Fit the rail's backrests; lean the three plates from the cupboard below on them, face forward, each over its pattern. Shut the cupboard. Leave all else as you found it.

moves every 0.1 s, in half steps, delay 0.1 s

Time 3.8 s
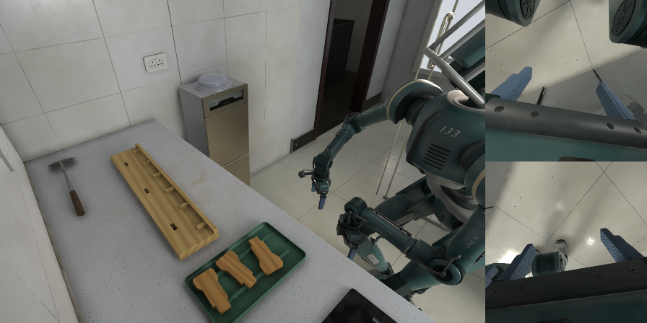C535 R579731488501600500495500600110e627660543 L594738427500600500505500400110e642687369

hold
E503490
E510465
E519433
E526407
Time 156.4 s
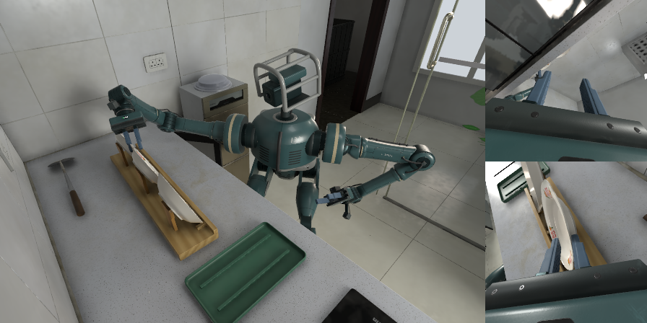C535 R402631451533565432407510465020e406648537 L571696453420464453555425463050e667661470

R482462540
R485464540501500503480
R507476536498500520500
R533490530497500537500
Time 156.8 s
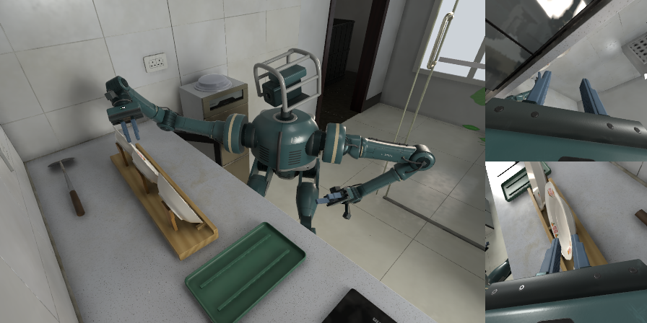C535 R398624458533565432407509465016e407645537 L571696453420464453555425463050e667661470

R549502519498496552500
R552508509501490558500
R551514504505488560500
R548518500504488558500
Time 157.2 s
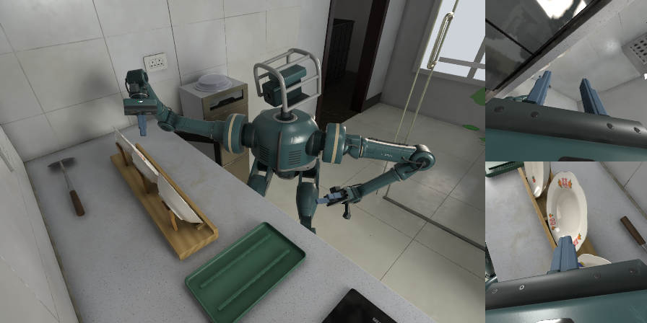C535 R407623463510572431411476461000e407648540 L571696453420464453555425463050e667661470

R539520499506490547500
R527516501506494531500
R513510501503496515500
R504502500
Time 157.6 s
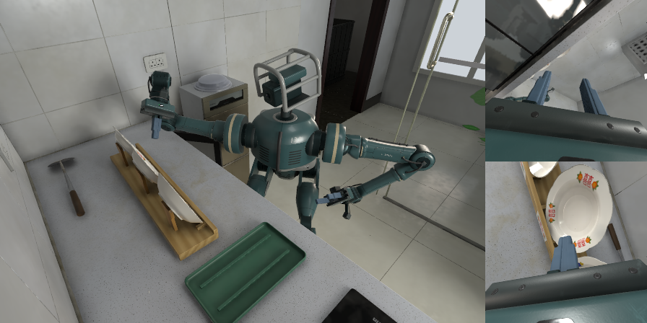C535 R416627463489574434427449454000e407647540 L571696453420464453555425463050e667661470

R500500500500500500500
hold
hold
B500502498
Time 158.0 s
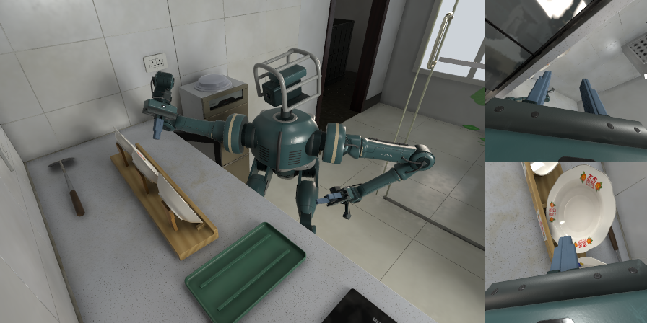C535 R416627463487574434429447454000e407647540 L571696453420464453555425463050e667661470

B501506496
B502511493
B502516490
B502520486
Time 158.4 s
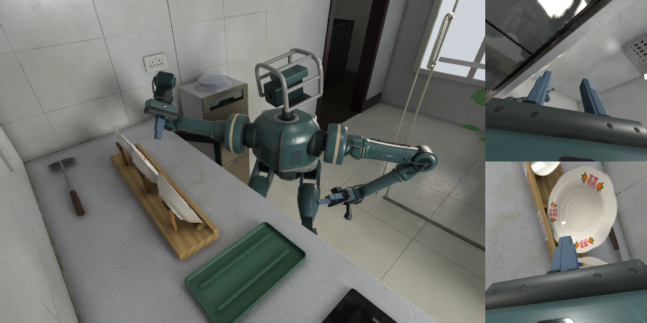C535 R418627463487574434428447455000e409647541 L572696451419464454555425463050e668661468

B503524484
B504527482
B504530480
B504532478
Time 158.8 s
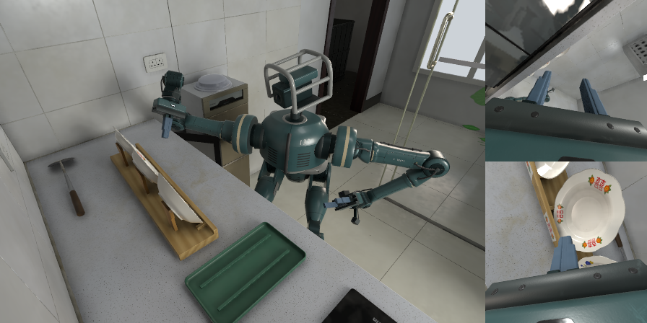C535 R425627465484574435426447458000e420647543 L578696446417464458553425460050e675661458

B504534476
B505536475
B506537474
B506538474
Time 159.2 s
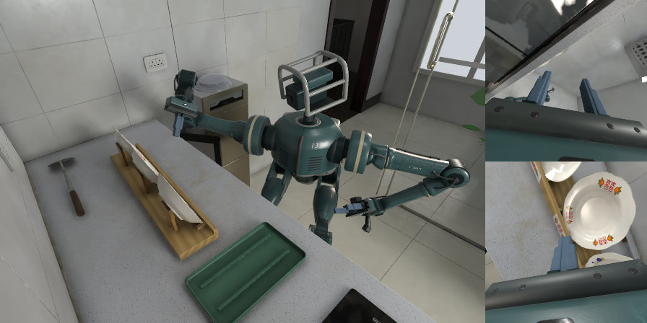C535 R435627467479574436423447463000e435648545 L587696437414464464550425456050e684661442

B505537475
B504536476
B505535476
B505534477
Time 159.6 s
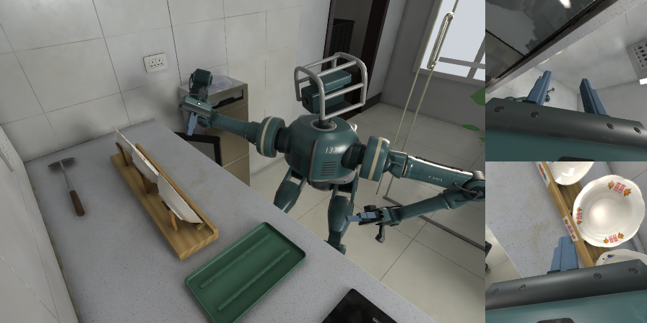C535 R446627469474574438421447469000e452647546 L595696427412464470546425453050e692661425

B504532478
B504529480
B503524483
B503521486
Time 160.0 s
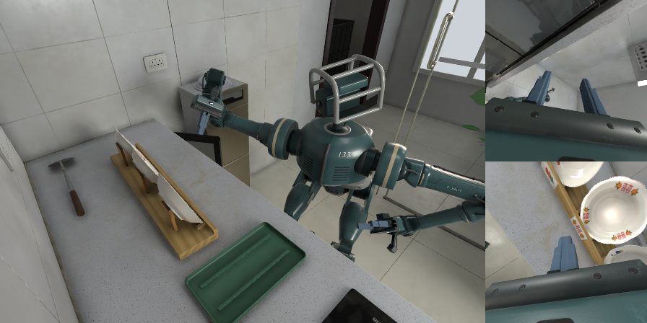C535 R456627469470574440419447475000e467647546 L601696417410464476543425450050e698661409

B502518488
B502513491
B501509493
hold
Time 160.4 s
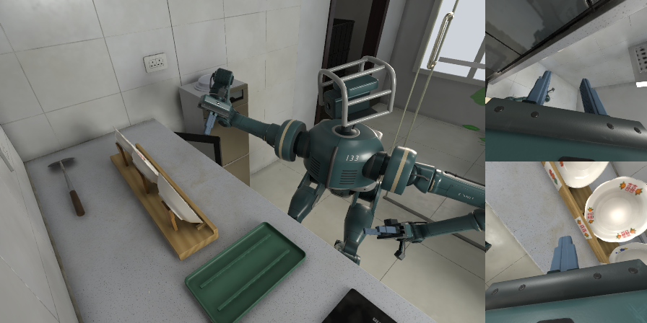C535 R461627469468574441418447478000e475647546 L605696412409464480541425448050e701661400

hold
hold
hold
hold
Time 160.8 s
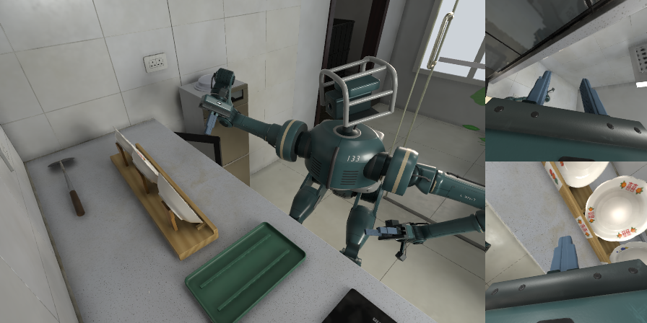C535 R461627469468574441418447478000e477647546 L605696411409464480541425448050e701661399

E490508
E465528
E434551
E413567
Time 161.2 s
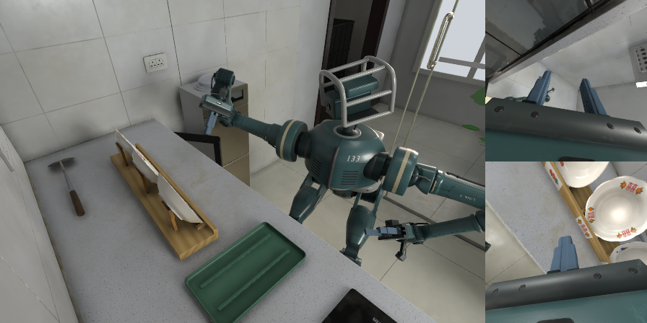C535 R461627469468574441418447478000e477647546 L605696411409464480541425448050e701661399

E412568
E434551
hold
hold
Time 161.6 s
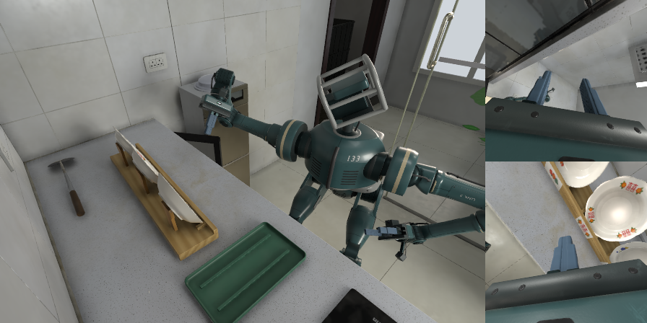C535 R461627469468574441418447478000e477647546 L605696411409464480541425448050e702661398

hold
hold
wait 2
R499502502500500502500
R493516520498500509500
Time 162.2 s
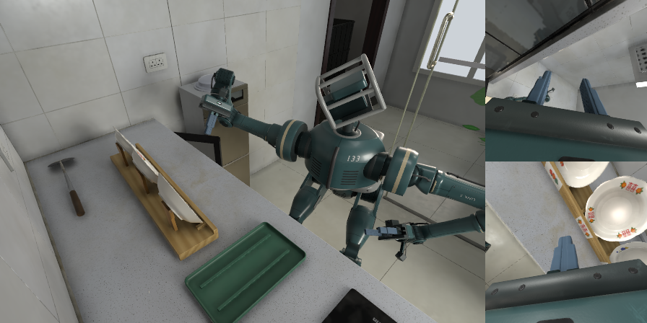C535 R461627469468574441418447478000e477647546 L605696411409464480541425448050e702661398

R484534543496500517500
R476552568494500526500
R473564587494500534500
R474564602494504541500
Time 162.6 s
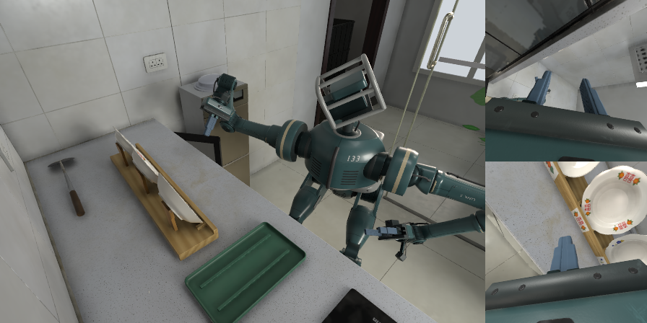C535 R458634478459568440425437480000e479660551 L605696411409464480541425448050e702661398

R480558606496508542500e568642524
R486552615499514544500e592628530
R494542621501520543500e608612528
R503534625504524538500e615594522
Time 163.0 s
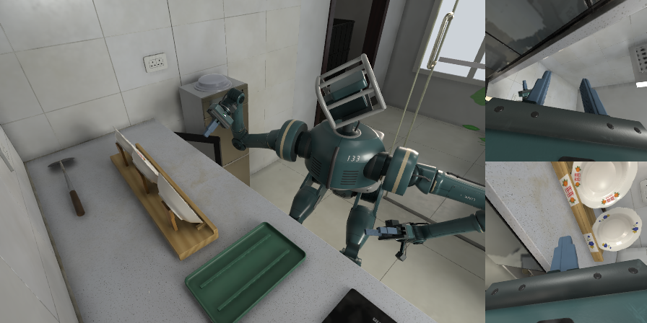C535 R454647501437549440448416486000e494691557 L605696411409464480541425448050e701661398

R512532627507528533500e611584505
R520538625507532527500e597578483
R523546622507534519500e584572466
R525558613506532507500e575560462
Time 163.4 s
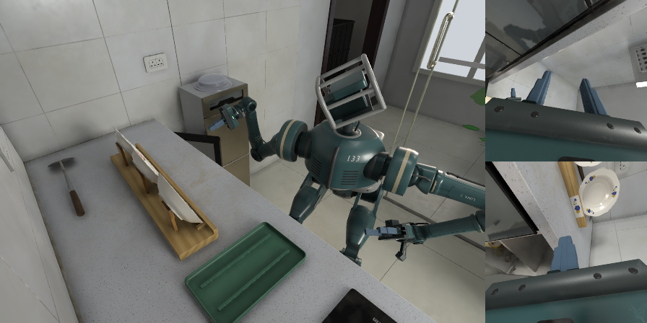C535 R456654529415531457469405491000e518711558 L605696411409464480541425448050e702661398

R526570609506532499500e573550461
R524582601506530490500e569542462
R525592597504528484500e567534462
R523596591504526483500e561526466
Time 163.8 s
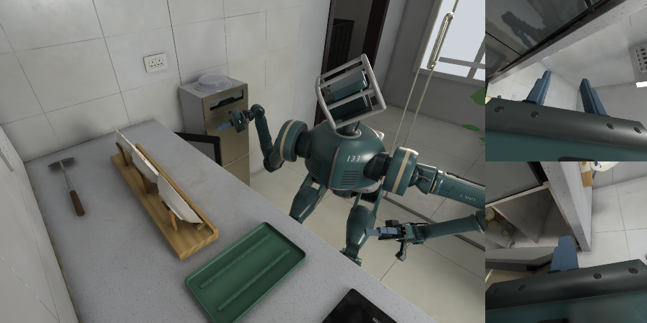C535 R462669552408532480468405494000e534722550 L605696411409464480541425448050e702661398

R516592580504524483500e550520471
R495580561502516485500e527512477
R471560539501510489500e502508485
R457540511
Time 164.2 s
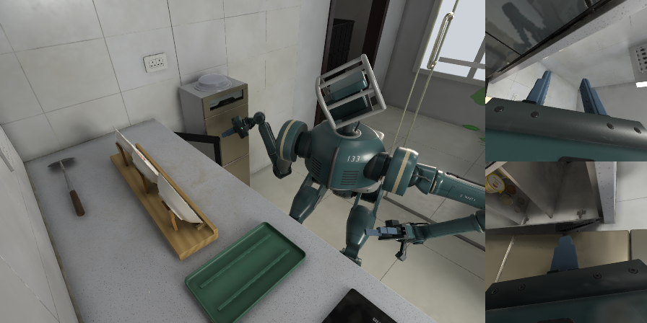C535 R464688570410543496457410498000e544727543 L605696411409464480541425448050e702661399

R454526489501500498500
R465510468500496500500
R477502452500494500500
R480500445500494500500
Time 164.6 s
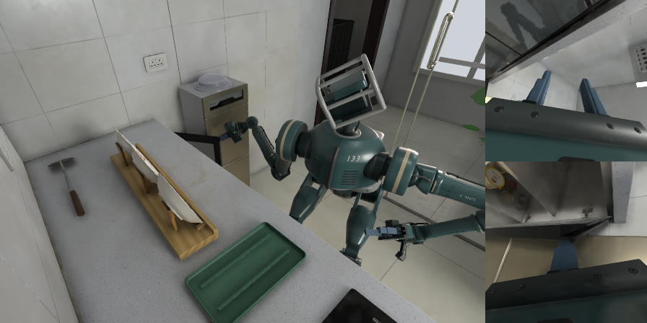C535 R456694569411546496454411498000e541728541 L605696411409464480541425448050e702661398

R480498445500492500500e485508481
R476498438500490500500
R467498428500490500500
R459500422500488500500
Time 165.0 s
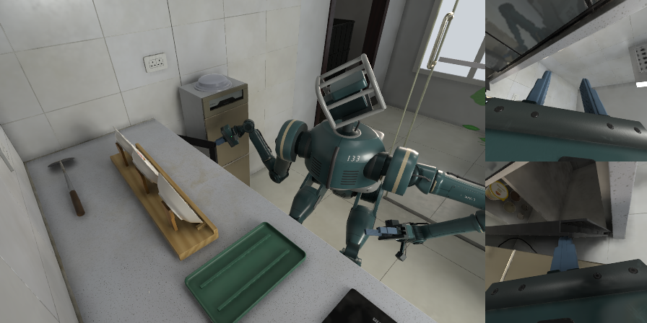C535 R451694556412546491454411495000e539729537 L605696411409464480541425448050e701661398

R452500419500486500500e467504484
R455500429500488500500e463502485
R458498441498490500500
R466500457498494500500
